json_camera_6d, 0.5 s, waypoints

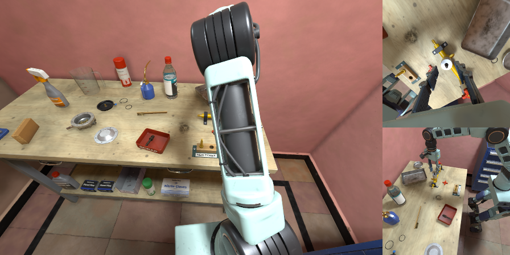R 129 -137 741, 0 69 72, 41 -66 63, 52. Camera 590, 0 -68 -73
{"arm": {"position": [0.129, -0.137, 0.741], "rotation": [-0.910, -0.303, 0.283, 0.415, -0.658, 0.629], "gripper": 0.052}}

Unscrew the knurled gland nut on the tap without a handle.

{"arm": {"position": [0.129, -0.111, 0.770], "rotation": [-0.431, -0.659, 0.617, 0.902, -0.314, 0.295], "gripper": 0.012}}
